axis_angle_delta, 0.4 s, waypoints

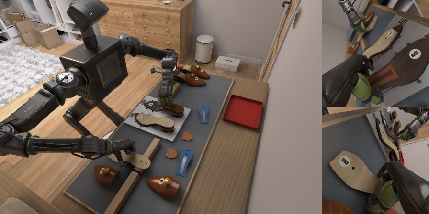R 394 -293 33, 45 -1 -89, -1 100 -1, 31, tips 15 14 109, 16 76 107, 6 45 63, -11 43 56, -22 42 51. L 406 59 70, 31 0 -95, 0 100 0, 27, tips 17 -18 107, 17 -76 107, 6 -44 75, -10 -40 66, -21 -39 60. Base. Camera 758 -614 775, -37 62 -69, 88 47 -5

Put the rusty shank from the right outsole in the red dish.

right position: 0.0 0.0 0.0; gripper: 1.6; thumb: 0.1 1.2 -0.2; index: 0.2 -1.1 -0.4; middle: 0.0 0.0 0.1; ring: 0.0 0.0 0.0; little: 0.1 0.0 0.0
left position: 0.0 0.1 -2.1; gripper: 2.7; thumb: 0.0 0.0 0.0; index: 0.0 0.0 0.0; middle: 0.0 0.0 0.0; ring: 0.0 0.0 0.0; little: 0.0 0.0 0.0
base: 0.0 0.0 0.0
